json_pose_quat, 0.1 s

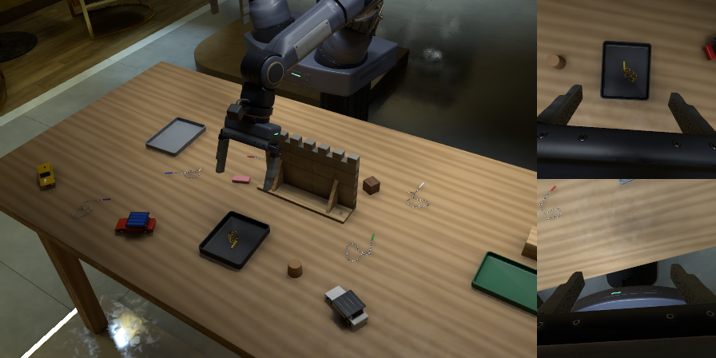R 377 6 301, 0 0 -100, 0 -100 0, 110. L 703 388 152, 43 9 -90, 21 -98 0, 110. Base. Camera 1207 1009 813, -52 -56 -65, -70 71 -6
{"right": {"position": [0.377, 0.006, 0.301], "rotation": [0.001, 1.000, 0.000, -0.001], "gripper": 0.110}, "left": {"position": [0.703, 0.388, 0.152], "rotation": [0.023, -0.968, -0.105, -0.225], "gripper": 0.110}, "base": [0.000, 0.000, 0.000]}

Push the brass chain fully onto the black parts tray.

{"right": {"position": [0.377, 0.006, 0.300], "rotation": [0.000, 1.000, 0.000, -0.001]}, "left": {"position": [0.701, 0.387, 0.154], "rotation": [0.023, -0.969, -0.105, -0.223]}}
